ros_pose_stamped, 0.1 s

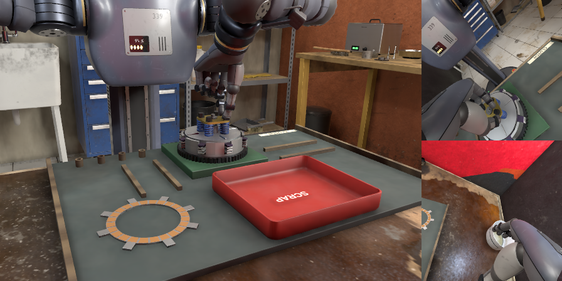R 462 -346 297, 0 0 -100, 92 -39 0, 96, tips 15 -12 123, 21 106 124, 4 106 125, -13 107 122, -28 104 102. L 460 58 110, 0 -1 -100, 100 -7 0, 6, tips 15 -32 124, 15 -61 125, 6 -44 74, -10 -41 66, -22 -39 59. Camera 1061 -232 268, -87 38 -31, 40 92 2
right_pose: {position: {x: 0.4619, y: -0.3457, z: 0.2974}, orientation: {x: 0.832, y: 0.554, z: 0.001, w: 0.000}}
right_gripper: {position: 0.0960}
right_thumb: {thumb_x: 0.0150, thumb_y: -0.0120, thumb_z: 0.1231}
right_index: {index_x: 0.0211, index_y: 0.1056, index_z: 0.1242}
right_middle: {middle_x: 0.0040, middle_y: 0.1063, middle_z: 0.1253}
right_ring: {ring_x: -0.0125, ring_y: 0.1067, ring_z: 0.1216}
right_little: {little_x: -0.0281, little_y: 0.1044, little_z: 0.1022}
left_pose: {position: {x: 0.4599, y: 0.0575, z: 0.1102}, orientation: {x: 0.730, y: 0.684, z: -0.005, w: 0.003}}
left_gripper: {position: 0.0057}
left_thumb: {thumb_x: 0.0148, thumb_y: -0.0317, thumb_z: 0.1244}
left_index: {index_x: 0.0154, index_y: -0.0613, index_z: 0.1252}
left_middle: {middle_x: 0.0062, middle_y: -0.0436, middle_z: 0.0740}
left_ring: {ring_x: -0.0099, ring_y: -0.0405, ring_z: 0.0660}
left_little: {little_x: -0.0216, little_y: -0.0387, little_z: 0.0592}

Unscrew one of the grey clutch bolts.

right_pose: {position: {x: 0.4611, y: -0.3458, z: 0.2967}, orientation: {x: 0.832, y: 0.554, z: 0.001, w: 0.000}}
left_pose: {position: {x: 0.4605, y: 0.0593, z: 0.1089}, orientation: {x: 0.870, y: 0.493, z: 0.003, w: 0.001}}
left_gripper: {position: 0.0000}
left_thumb: {thumb_x: 0.0148, thumb_y: -0.0367, thumb_z: 0.1244}
left_index: {index_x: 0.0154, index_y: -0.0573, index_z: 0.1252}
left_middle: {middle_x: 0.0061, middle_y: -0.0436, middle_z: 0.0741}
left_ring: {ring_x: -0.0100, ring_y: -0.0406, ring_z: 0.0658}
left_little: {little_x: -0.0214, little_y: -0.0386, little_z: 0.0592}
